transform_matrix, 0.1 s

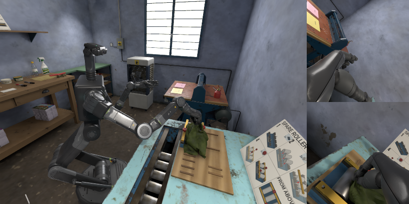R 686 -312 88, 21 -4 -98, 90 -39 20, 0, tips 6 44 124, 22 43 123, 6 52 128, -10 43 56, -22 42 51. L 521 143 260, 65 -75 10, -76 -65 4, 96, tips 15 12 123, 21 -106 124, 4 -106 125, -13 -107 122, -28 -104 102. Base. Camera 101 -1043 651, 30 86 -42, 95 -32 3
right matrix: 0.391 0.897 0.206 0.686 0.919 -0.392 -0.038 -0.312 0.047 0.204 -0.978 0.088; gripper: 0.000; thumb: 0.006 0.044 0.124; index: 0.022 0.043 0.123; middle: 0.006 0.052 0.128; ring: -0.010 0.043 0.056; little: -0.022 0.042 0.051
left matrix: -0.035 -0.758 0.651 0.521 0.102 -0.651 -0.752 0.143 0.994 0.040 0.100 0.260; gripper: 0.096; thumb: 0.015 0.012 0.123; index: 0.021 -0.106 0.124; middle: 0.004 -0.106 0.125; ring: -0.013 -0.107 0.122; little: -0.028 -0.104 0.102
base: 0.000 0.000 0.000

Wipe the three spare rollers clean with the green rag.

right matrix: 0.384 0.901 0.203 0.710 0.922 -0.386 -0.030 -0.276 0.051 0.198 -0.979 0.084; thumb: 0.016 0.060 0.119; index: 0.022 0.040 0.122; middle: 0.006 0.040 0.121; ring: -0.010 0.044 0.055; little: -0.021 0.042 0.051
left matrix: -0.034 -0.758 0.651 0.521 0.103 -0.651 -0.752 0.143 0.994 0.042 0.100 0.260
base: 0.000 0.000 0.002
